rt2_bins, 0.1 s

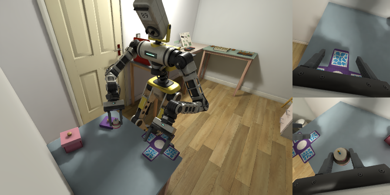R 514 156 78, 36 65 -67, 87 -49 0, 45. L 451 377 56, 71 6 -70, 8 -100 0, 91. Base. Camera 766 631 590, -59 -59 -55, -72 69 3

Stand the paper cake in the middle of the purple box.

0 128 128 128 128 128 128 155 128 128 128 128 128 128 44 130 128 133
